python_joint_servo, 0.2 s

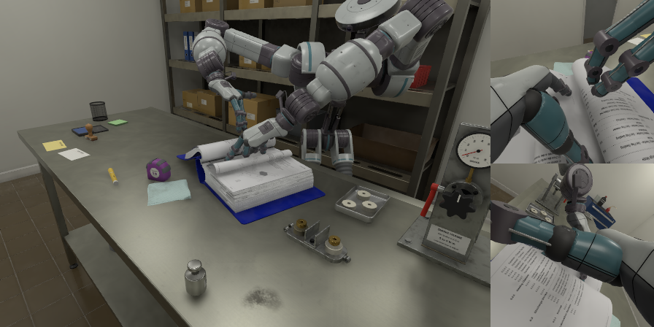R joints 86 125 -67 130 131 -32 -46, 433 -515 164, 21 4 -98, 83 52 20, 107, tips 155 3 40, 30 130 153, 6 130 154. L joints 148 -15 -127 89 -6 9 173, 527 -461 87, -43 -28 -86, -58 82 2, 83, tips 22 14 152, 30 -130 154, 8 -50 80. Torso joints 419. Camera 1464 -463 477, -91 0 -41, -1 100 1
right.servo_j([1.503, 2.189, -1.167, 2.272, 2.289, -0.555, -0.796])
right.gripper.move(0.107)
right.move_thumb(0.155, 0.003, 0.040)
right.move_index(0.030, 0.130, 0.153)
right.move_middle(0.006, 0.130, 0.154)
left.servo_j([2.587, -0.267, -2.218, 1.546, -0.098, 0.164, 3.027])
left.gripper.move(0.083)
left.move_thumb(0.022, 0.014, 0.152)
left.move_index(0.030, -0.130, 0.154)
left.move_middle(0.008, -0.050, 0.080)
torso.move(0.419)

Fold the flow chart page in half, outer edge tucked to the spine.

right.servo_j([1.455, 2.148, -1.160, 2.275, 2.244, -0.499, -0.759])
right.move_thumb(0.154, 0.001, 0.039)
right.move_index(0.030, 0.130, 0.154)
right.move_middle(0.006, 0.130, 0.155)
left.servo_j([2.586, -0.265, -2.217, 1.551, -0.100, 0.156, 3.025])
